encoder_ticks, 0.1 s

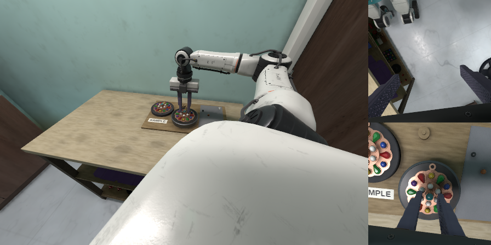R joints 26 92 -26 97 -89 91 79, 365 -536 87, -1 0 -100, -95 -31 1, 32. L joints -23 146 49 67 136 -115 23, 417 308 455, 0 0 -100, 0 100 0, 128. Torso joints 330. Base. Head -61 43. Camera 110 -72 485, 36 -64 -68, -87 -49 0
2348,3091,1754,3157,1041,3080,2945,32,1786,3714,2604,2807,3597,742,2312,128,330,0,0,2048,1355,2536

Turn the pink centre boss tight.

2342,3094,1746,3160,1041,3064,2948,32,1786,3714,2604,2807,3596,742,2312,128,330,0,0,2048,1355,2536
